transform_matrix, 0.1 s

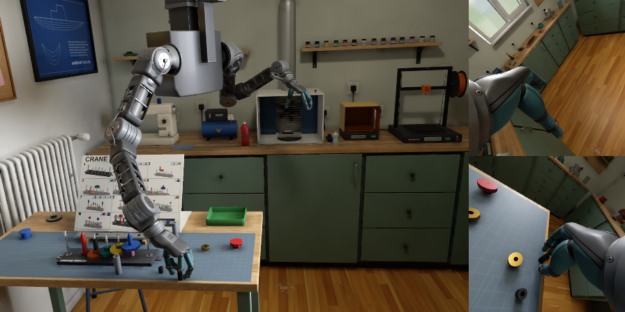R 432 -599 26, -1 -1 -100, 96 27 -1, 30, tips 15 24 124, 24 70 125, 6 69 125, -10 40 66. L 303 439 354, 0 0 -100, -100 0 0, 96, tips 15 12 123, 21 -106 124, 4 -106 125, -13 -107 122. Base. Camera 1159 -1285 660, -57 77 -28, 81 58 -5
right matrix: -0.266 0.964 -0.006 0.432 0.964 0.266 -0.007 -0.599 -0.005 -0.008 -1.000 0.026; gripper: 0.030; thumb: 0.015 0.024 0.124; index: 0.024 0.070 0.125; middle: 0.006 0.069 0.125; ring: -0.010 0.040 0.066
left matrix: 0.000 -1.000 0.000 0.303 -1.000 0.000 -0.001 0.439 0.001 0.000 -1.000 0.354; gripper: 0.096; thumb: 0.015 0.012 0.123; index: 0.021 -0.106 0.124; middle: 0.004 -0.106 0.125; ring: -0.013 -0.107 0.122
base: 0.000 0.000 0.000

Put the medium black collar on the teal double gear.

right matrix: -0.266 0.964 -0.006 0.432 0.964 0.266 -0.007 -0.599 -0.006 -0.008 -1.000 0.026; gripper: 0.011; thumb: 0.015 0.036 0.124; index: 0.023 0.059 0.125; middle: 0.006 0.057 0.125; ring: -0.010 0.041 0.065
